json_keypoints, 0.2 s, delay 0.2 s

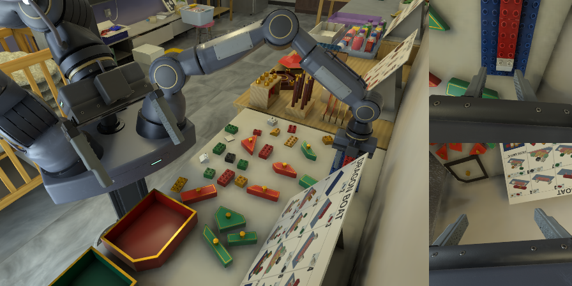R 494 -51 437, 63 12 -77, -19 98 0, 110. L 495 563 65, 0 0 -100, 90 43 0, 44. Base. Camera 797 -127 692, -65 42 -63, 57 82 -3
{"right": {"points": [418.5, -65.7, 529.5, 506.0, -115.1, 437.1, 481.1, 12.5, 436.8]}, "left": {"points": [495.0, 563.2, 184.8, 523.8, 577.4, 64.8, 465.8, 549.6, 64.8]}, "base": [0.0, 0.0, 0.000]}

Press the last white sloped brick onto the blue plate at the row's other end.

{"right": {"points": [418.4, -65.7, 529.5, 505.9, -115.1, 437.1, 481.0, 12.5, 436.8]}, "left": {"points": [440.9, 495.0, 207.1, 468.5, 506.2, 87.1, 413.3, 484.3, 87.1]}, "base": [0.1, 0.1, 0.000]}
